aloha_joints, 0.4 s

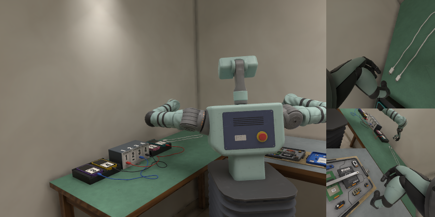R joints 26 87 -8 109 139 -83 -17, 433 -333 133, -5 2 -100, 41 91 -1, 18, tips 14 18 90, 14 60 92, 6 37 62. L joints 73 61 -49 83 79 -97 77, 648 331 120, -7 13 -99, -96 -26 3, 14, tips 14 -21 90, 14 -58 91, 5 -37 63. Torso joints 198. Base. Camera -1115 391 566, 99 -2 -17, -2 -100 -5
[1.273, 1.062, -0.860, 1.447, 1.384, -1.686, 1.345, 0.17, 0.014, -0.021, 0.090, 0.014, -0.058, 0.091, 0.005, -0.037, 0.063, 0.452, 1.521, -0.142, 1.905, 2.426, -1.443, -0.298, 0.22, 0.014, 0.018, 0.090, 0.014, 0.060, 0.092, 0.006, 0.037, 0.062, 0.198, 0.000, 0.000, 0.000]

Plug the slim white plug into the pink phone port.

[1.281, 0.893, -0.973, 1.218, 1.158, -1.654, 1.307, 0.17, 0.014, -0.021, 0.090, 0.014, -0.057, 0.092, 0.005, -0.037, 0.062, 0.448, 1.522, -0.139, 1.907, 2.427, -1.441, -0.299, 0.23, 0.013, 0.018, 0.090, 0.014, 0.060, 0.092, 0.005, 0.037, 0.062, 0.198, 0.000, 0.000, 0.000]
